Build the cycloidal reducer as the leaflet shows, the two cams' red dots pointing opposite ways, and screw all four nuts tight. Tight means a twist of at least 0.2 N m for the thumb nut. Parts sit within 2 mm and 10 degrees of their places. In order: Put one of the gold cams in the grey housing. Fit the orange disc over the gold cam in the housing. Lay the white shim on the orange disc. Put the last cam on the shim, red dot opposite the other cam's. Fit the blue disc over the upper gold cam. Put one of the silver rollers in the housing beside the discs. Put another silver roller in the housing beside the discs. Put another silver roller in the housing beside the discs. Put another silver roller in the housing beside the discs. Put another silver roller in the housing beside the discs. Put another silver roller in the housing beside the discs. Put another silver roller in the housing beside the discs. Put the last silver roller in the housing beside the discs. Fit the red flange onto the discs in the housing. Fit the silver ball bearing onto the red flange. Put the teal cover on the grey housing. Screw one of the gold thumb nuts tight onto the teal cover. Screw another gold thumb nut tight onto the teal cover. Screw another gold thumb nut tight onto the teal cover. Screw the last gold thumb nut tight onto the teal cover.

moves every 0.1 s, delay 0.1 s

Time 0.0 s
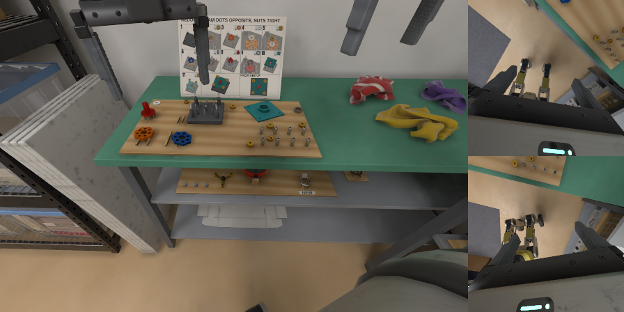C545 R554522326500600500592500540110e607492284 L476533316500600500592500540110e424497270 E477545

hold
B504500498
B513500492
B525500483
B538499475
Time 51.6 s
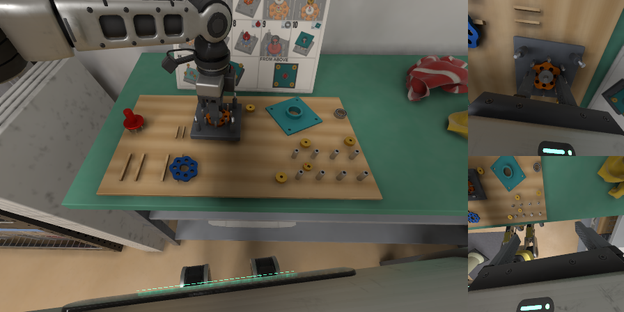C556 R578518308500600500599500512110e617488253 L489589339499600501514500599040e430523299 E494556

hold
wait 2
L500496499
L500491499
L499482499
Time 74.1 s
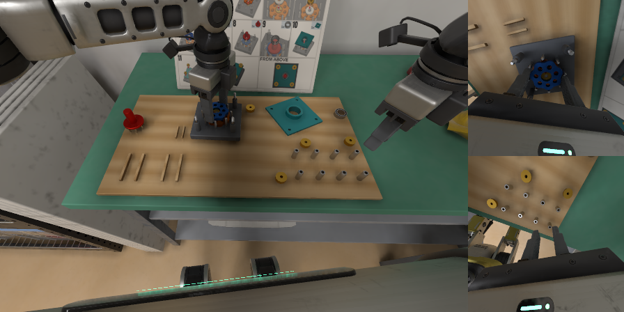C556 R564569303500600500581500558026e625524266 L489586339498600499543501590061e430523299 E494556

L499503499
L500506499
hold
hold
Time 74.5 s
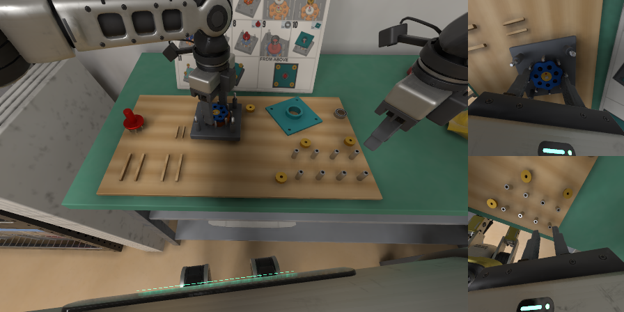C556 R564569303500600500581500558026e625524266 L489587339499600499543501590061e430524299 E494556

L500500500
hold
L500500500500500500515
L500500500500500500506
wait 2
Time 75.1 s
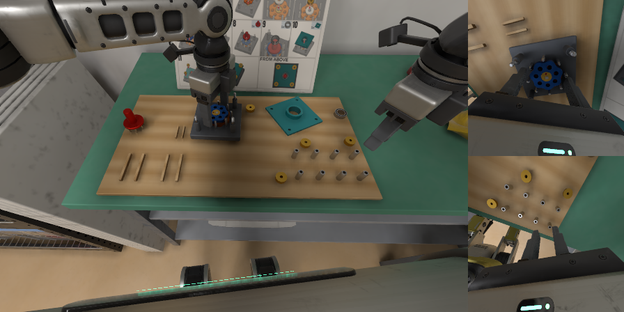C556 R564569303500600500581500558026e625524266 L489587339499600500543501590068e430524299 E494556

hold
hold
R495503502500500500503 L500493500e501492500
R489507504 L500483500
R479513507500500500495 L498470500
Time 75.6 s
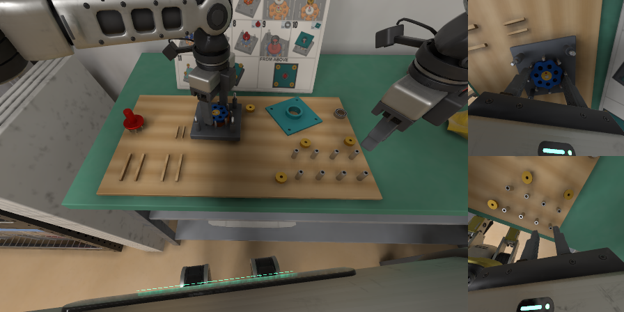C556 R562570303500600500581500558029e625524267 L488585339499600500543501590067e430523299 E494556

R470518509 L494462499
R464521512e477499539 L484465496
R461522513 L472475493
R462521513 L459487490
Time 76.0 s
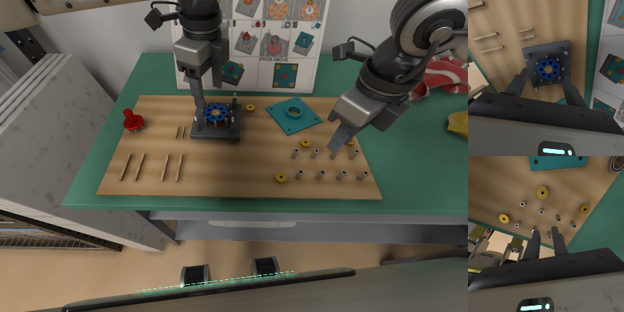C556 R549578308500600500582500558024e617525280 L484572338499600500544501590067e426517299 E494556

R466520511 L450496488e454496481
R475515508 L446500486e453497477
R484509505 L445500486500500499500
R493504502 L445500486
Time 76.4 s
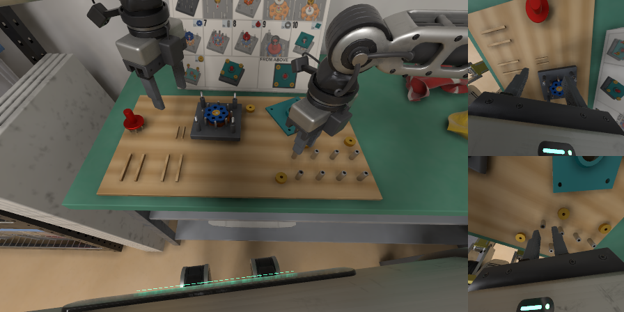C556 R534585315501600500582500558024e604526296 L461569336499600500544500590067e406514294 E494556

L444500486
L444501486
L445500486
R500500500 L448500487e472501465
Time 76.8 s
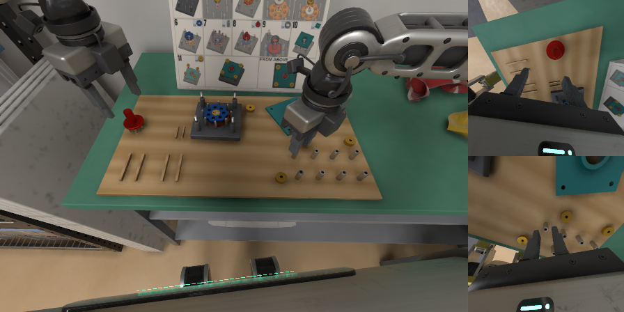C556 R535586312500600500581500558024e605527295 L439569326500600500543500590067e391516276 E494556

L454500488
L467500491
L479500495
L490500498
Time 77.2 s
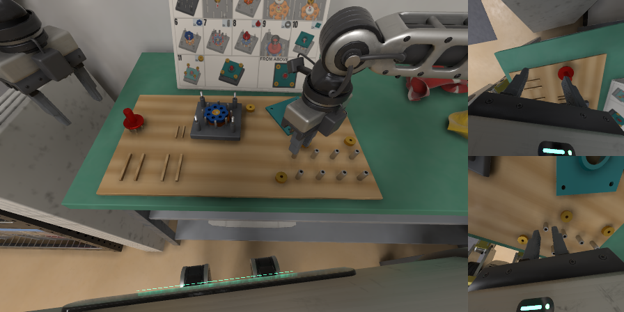C556 R535586312500600500581500558024e605527295 L422569321500600500543500590067e381517263 E494556

hold
hold
hold
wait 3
R500504501500501500500
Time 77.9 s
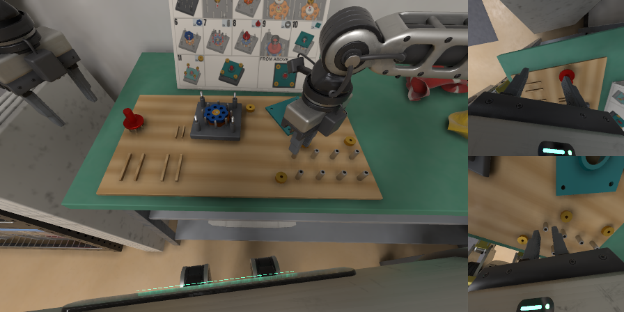C556 R535586312500600500581500558024e605527295 L420569321500600500543500590067e380518261 E494556

R499508501
R499509501
R500507500
R500505500
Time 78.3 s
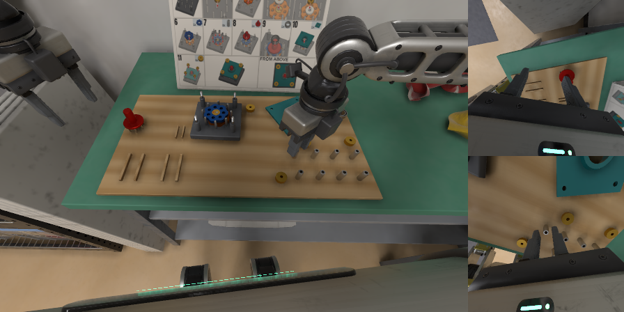C556 R535588312500600500582500558024e605528295 L420569321500600500543500590067e380518261 E494556

R500504500
hold
hold
R500500500500500500476
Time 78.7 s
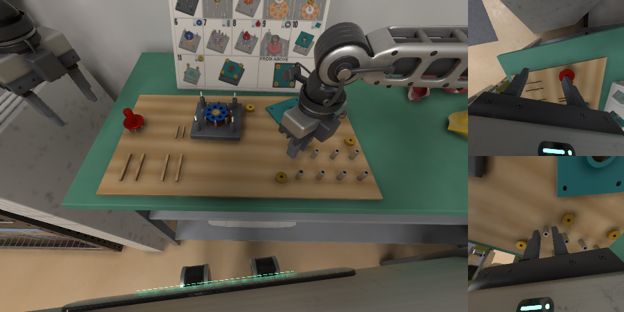C556 R535590312500600500582500558024e605529295 L420569321500600500543500590067e380518261 E494556

hold
hold
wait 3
R500496500
R500491500
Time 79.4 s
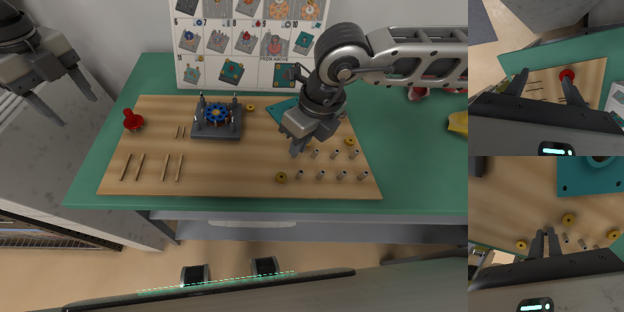C556 R535590312500600500582500558011e605529295 L420569321500600500543500590067e380518261 E494556

R499483501
R496476503
R487474509500499500500
R477475517500498500500
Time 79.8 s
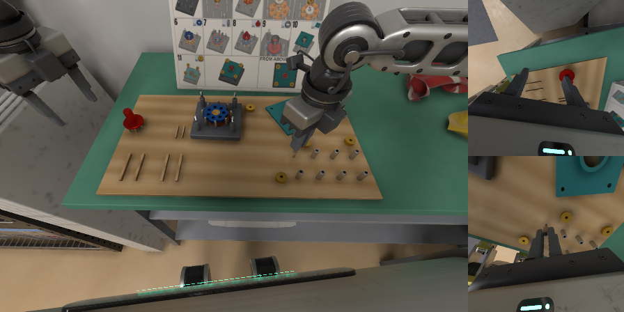C556 R534583313500600500582500558011e604526296 L420569321500600500543500590067e380518261 E494556

R465482525500496500500
R458490531500496500500e456492527
R454496533500495500500e453495525
R454499534501495500500e452498521
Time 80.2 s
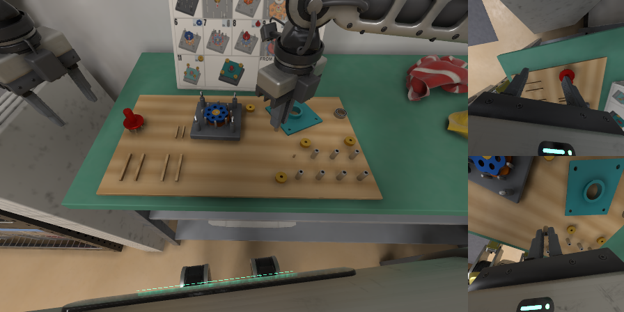C556 R521575322500600500579500561011e591522305 L420569321499600500543500590067e380518261 E494556

R457502532501496500500e454499516
R461503529501496500500
R471505521
R482507513501498500500
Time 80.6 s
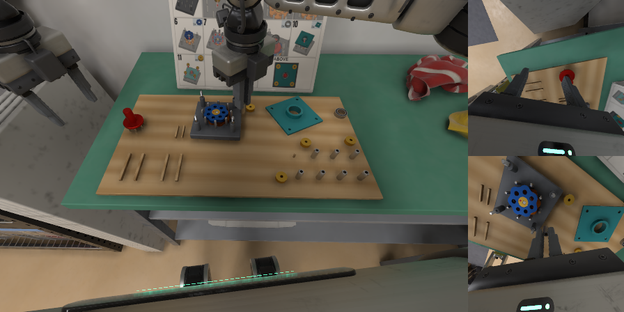C556 R502575335501600500575500566011e570521312 L420569321499600500543500590067e380518261 E494556

R493506507
hold
hold
R500500500
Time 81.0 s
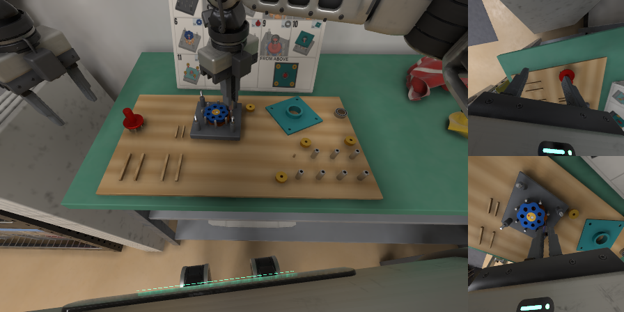C556 R498577339501600500574499568011e565522313 L420569321500600500543500590067e380518261 E494556

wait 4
R500501500
R500502500500501500500
R500505500
R500507500
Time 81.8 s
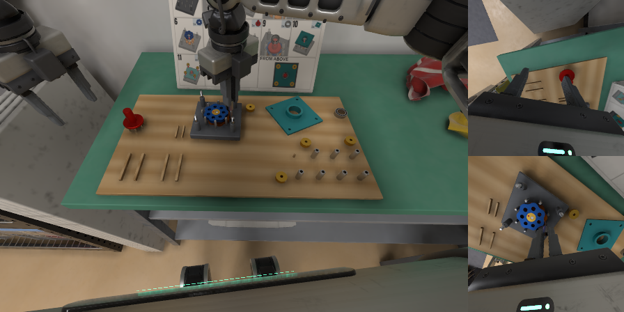C556 R498577339501600500574499567011e565522313 L420569321500600500543500590067e380518261 E494556

R500509500
R500511500
R500513500
R500512500
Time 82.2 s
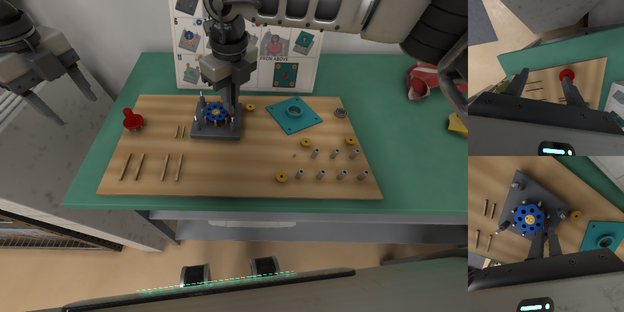C556 R498582339501600500574499567011e565524313 L420569321500600500543500590067e380518261 E494556

R500509500
R500506500
hold
hold
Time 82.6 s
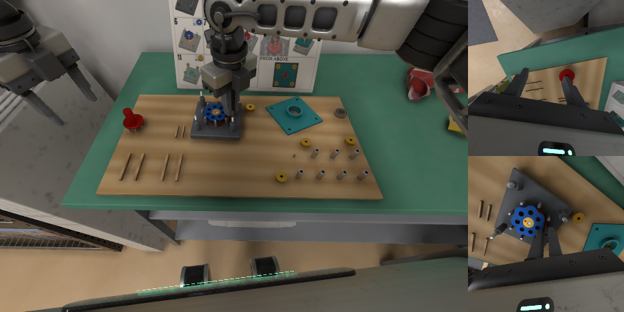C556 R498585339501600500574499567011e565526313 L420569321500600500543500590067e380518261 E494556

R500501500500500500514
R500501500500500500504
hold
hold
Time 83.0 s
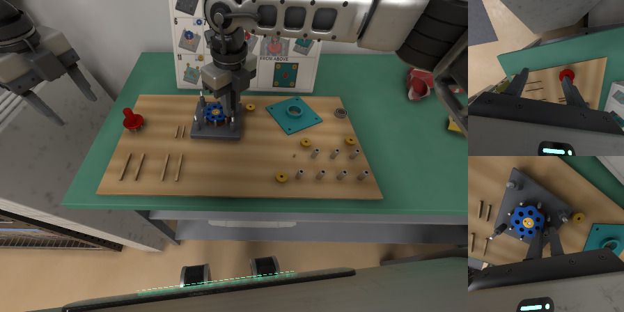C556 R498585339501600500574499567015e565526313 L420569321500600500543500590067e380518261 E494556

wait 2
R500492500
R501483499
R504475496
R509472490
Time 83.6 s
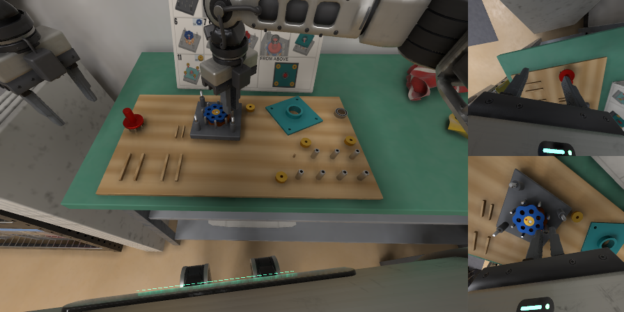C556 R498582339501600501574499567015e565525313 L420569321500600500543500590067e380518261 E494556

R517480481
R524492473500500500509
R530502468
R533508465499500500500
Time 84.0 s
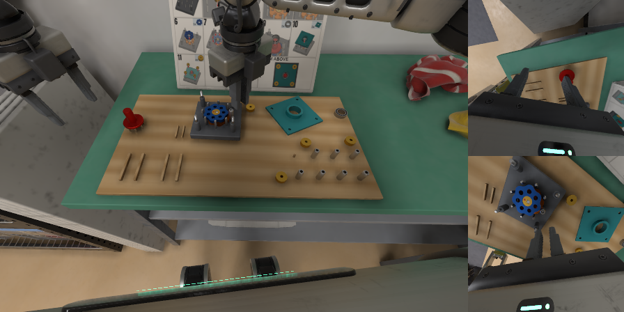C556 R504574331501600501574499567017e574521311 L420569321500600500543500590067e380518261 E494556

R533512463
R533514463
R533515463
R534515463
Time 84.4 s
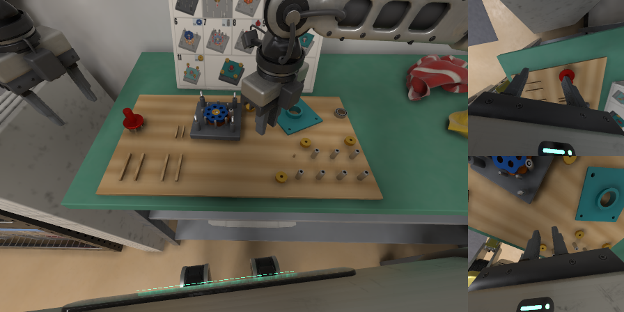C556 R518578316500600501574499567024e590523305 L420569321500600500543500590067e380518261 E494556

R532514465e534503477
R528512469
R520509478499500500500
R512506486
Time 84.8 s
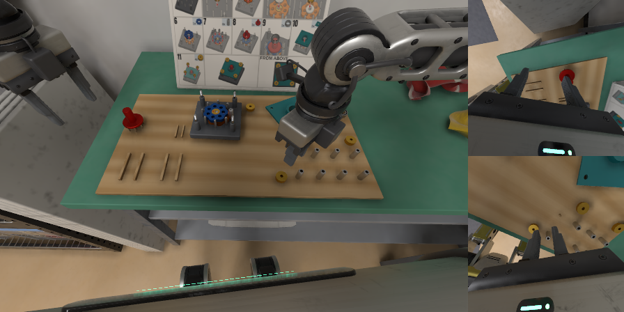C556 R532583302500600501574499567024e604525296 L420568321500600500543500590067e380517261 E494556

R505503494
R502501498500500500500
R500500500
hold
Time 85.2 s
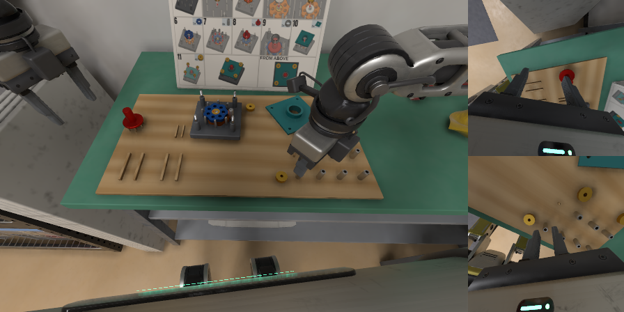C556 R535585298500600500574500567024e607526293 L420568321500600500543500590067e380517261 E494556

hold
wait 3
R499503500500501500500
R498507500
R499509500
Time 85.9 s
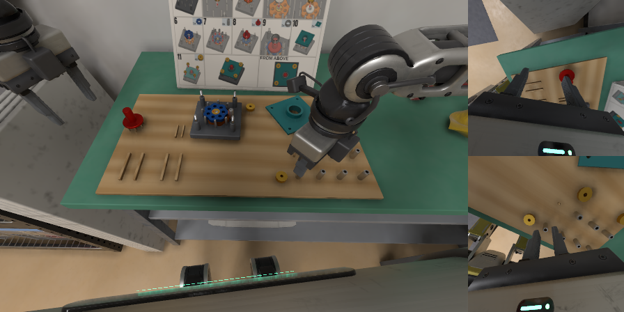C556 R535585298500600500574500567024e607526293 L420568321500600500543500590067e380517261 E494556

R500508500
R500505499
R500503500
hold
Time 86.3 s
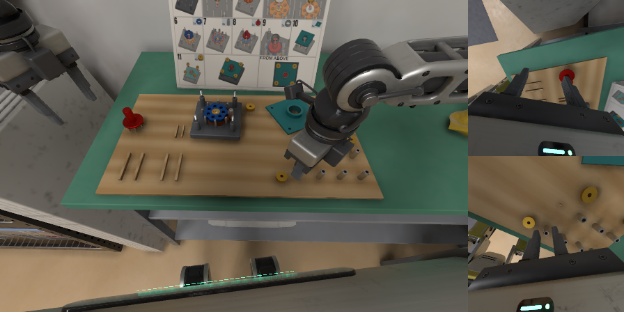C556 R535589298500600500575500566024e607528294 L420568321500600500543500590067e380517261 E494556

R500501500
R500500500500500500476
hold
hold
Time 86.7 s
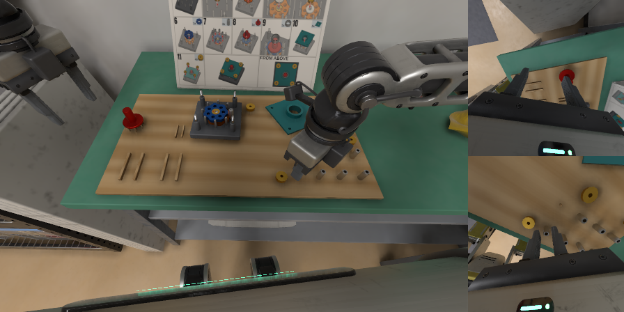C556 R535589298500600500575500566023e607528294 L420568321500600500543500590067e380517261 E494556

R500500500
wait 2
R500495500
R500488500
R499478501
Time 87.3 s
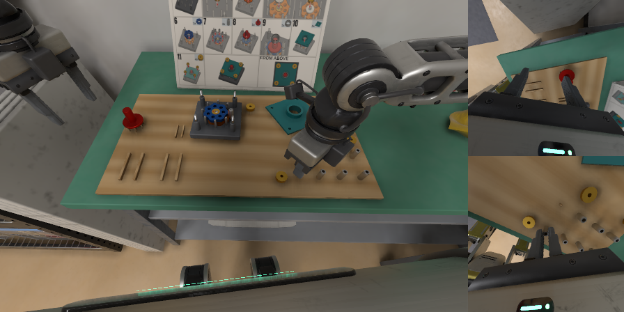C556 R535587298500600500575500566011e607528294 L420568321500600500543500590067e380517261 E494556

R496470503
R488466511
R479467520
R469475529
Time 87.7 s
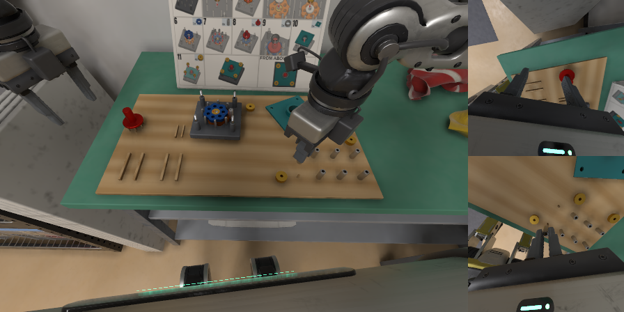C556 R531575301500600500575500567011e604522295 L420568321499600500543500590067e380517261 E494556

R462484535e461488526
R458492539e457492525
R458498540e455497522
R458501540501499500500e456499518
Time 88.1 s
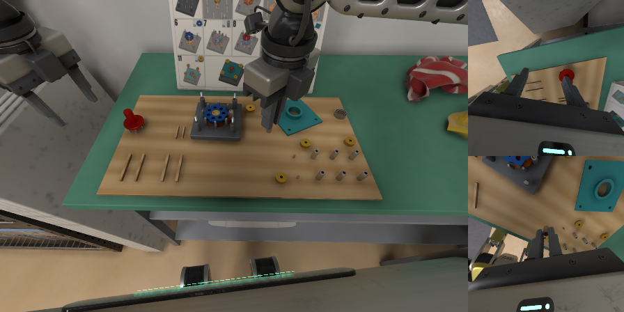C556 R515569316500600499575500566011e589518305 L420569321499600500543500590067e380518261 E494556

R458501540
R457503540
R458507539
R461513537
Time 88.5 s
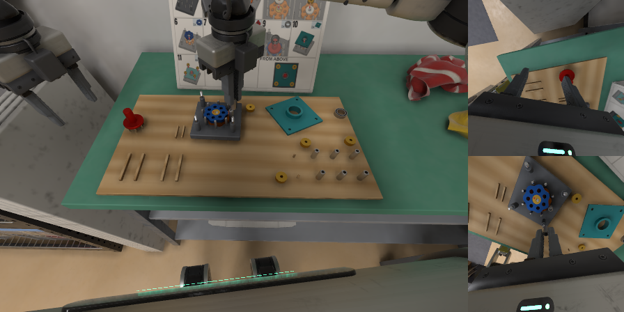C556 R497570333501600499574500567011e568518312 L420569321499600500543500590067e380518261 E494556

R465518534
R475518526
R484513516
R493507508
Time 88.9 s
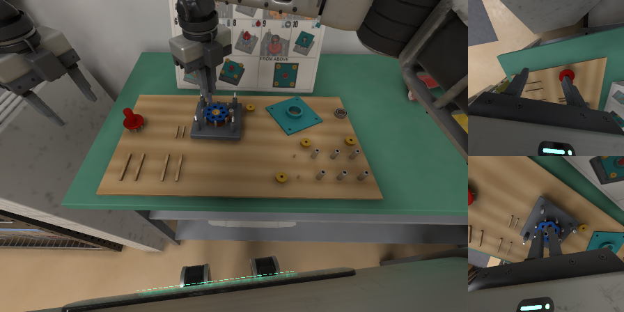C556 R482575347501600499575500566011e547521316 L418568325499600500544500590067e377517266 E494556

hold
R501501501500499500500
hold
R500500500
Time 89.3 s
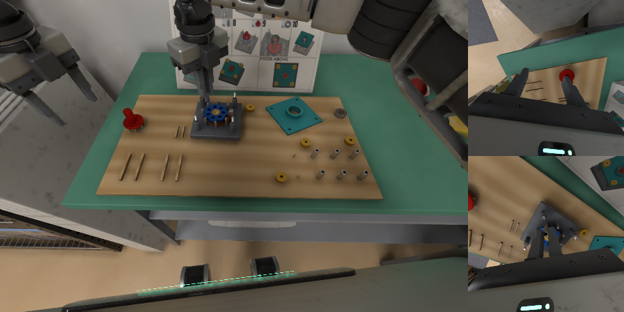C556 R483577346500600500574500568011e547522313 L420569321500600500543500590067e380518261 E494556

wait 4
R500501500500501500500
R500502500
R500504500
R500506500
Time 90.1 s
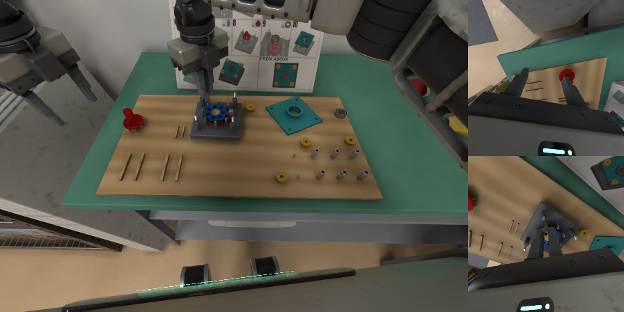C556 R483577346500600500574500567011e547523313 L420569321500600500543500590067e380518261 E494556

R500509500
R500511500
R500512500
R500511500
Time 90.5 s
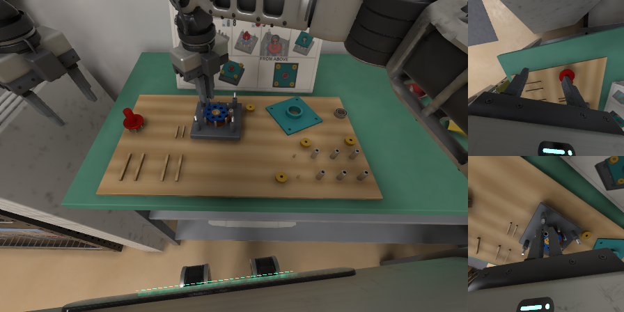C556 R483582346501600500574500567011e547525313 L420569321500600500543500590067e380518261 E494556

R500509500
R500506500
hold
hold
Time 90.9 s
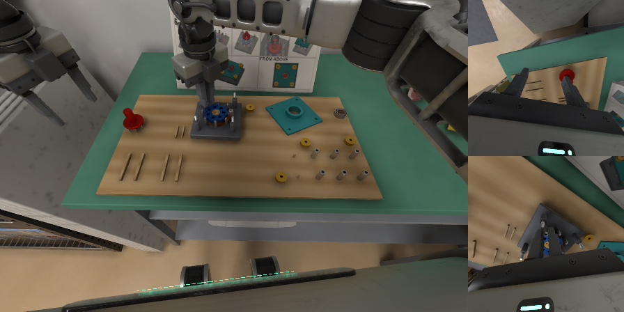C556 R482584346501600500574499567011e547526313 L420569321500600500543500590067e380518261 E494556

hold
hold
R500501500500500500514
R500501500500500500504
R500500500
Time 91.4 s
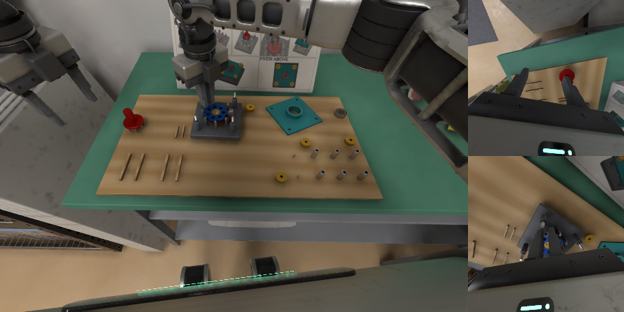C556 R483585346501600500574500567023e547527313 L420569321500600500543500590067e380518261 E494556

hold
hold
hold
R500492500
R501484500
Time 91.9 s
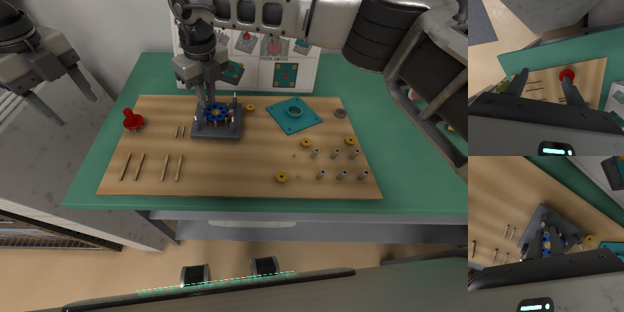C556 R483585346501600500574500567015e547527313 L420569321500600500543500590067e380518261 E494556

R506479497
R513479493
R525486487
R535495481500500500509
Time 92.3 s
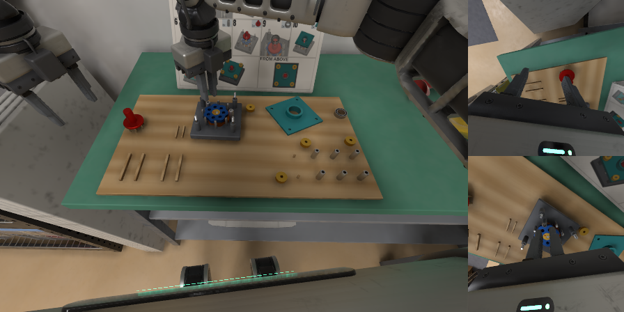C556 R485577344500600500574499567015e550523313 L420569321500600500543500590067e380518261 E494556

R543500477
R546500475
R548500474
R548501474
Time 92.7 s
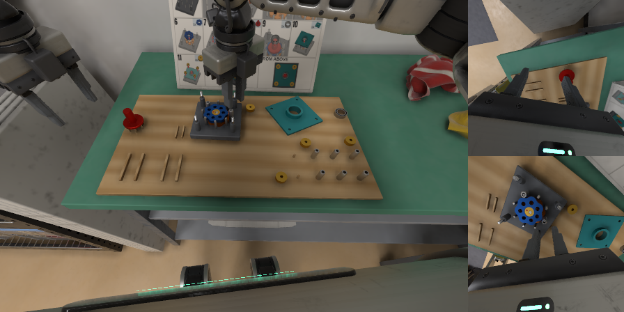C556 R502576335500600501574499567024e570522312 L420569321500600500543500590067e380518261 E494556

R548503474499500500500
R548506474e549500476
R548511473
R548515474
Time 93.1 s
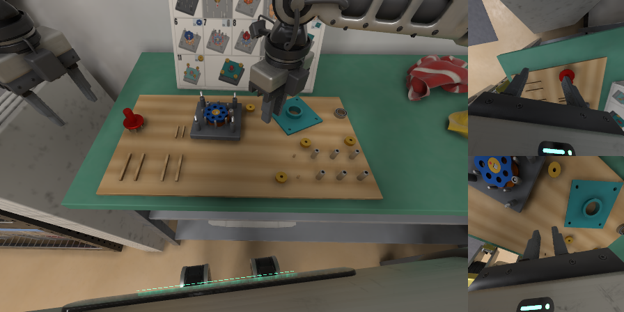C556 R523577325500600501574500567024e592522304 L420569321500600500543500590067e380518261 E494556

R545517476
R540516478
R529512484
R518507490
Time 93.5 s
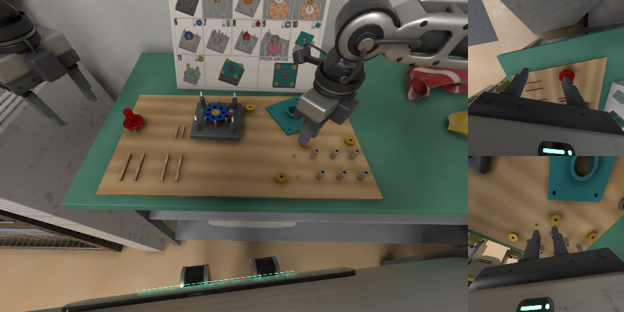C556 R542584315500600501574500567024e610526290 L420569321500600500543500590067e380518261 E494556

R508503495
hold
R500500500
hold
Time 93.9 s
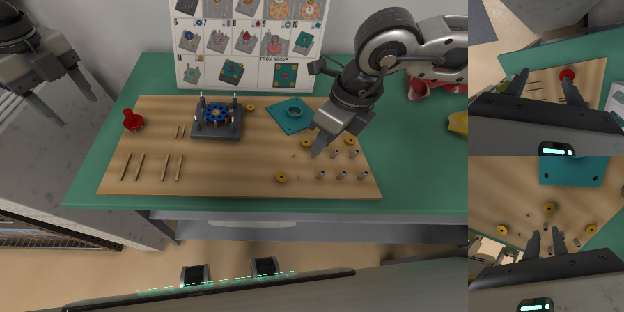C556 R547586312500600500574500567024e614526286 L420569321500600500543500590067e380518261 E494556

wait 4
R500504500500501500500
R499507500
R499509500
R500508500
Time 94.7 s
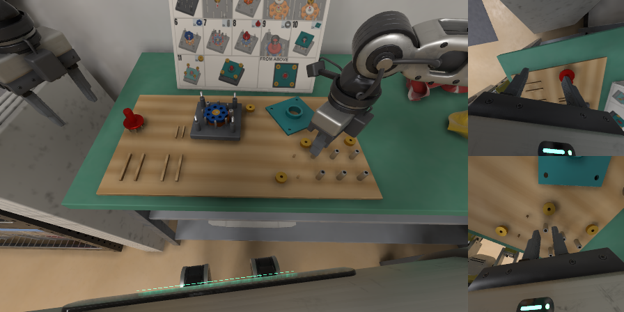C556 R546587312500600500575500567024e614527286 L420569321500600500543500590067e380518261 E494556

R500506500
R500503500
hold
hold
